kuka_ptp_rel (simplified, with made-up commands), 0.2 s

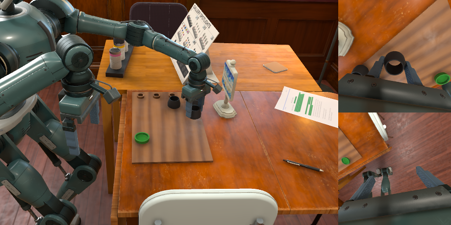R joints 109 67 -82 106 -75 111 -137, 400 -331 319, 1 0 -100, 0 -100 0, 110. L joints 79 19 -81 51 78 -87 -4, 613 170 83, 1 1 -100, -59 -81 -1, 53. Torso joints 338. Base. Camera 693 -911 838, -13 80 -58, 98 20 5

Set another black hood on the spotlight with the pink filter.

R: PTP_REL {A1 -0.04, A2 0.09, A3 -0.01, A4 0.05, A5 -0.03, A6 -0.06, A7 -0.05}
L: PTP_REL {A1 -0.90, A2 10.39, A3 1.04, A4 15.64, A5 0.82, A6 -1.89, A7 4.92}
L: GRIP(43.1)
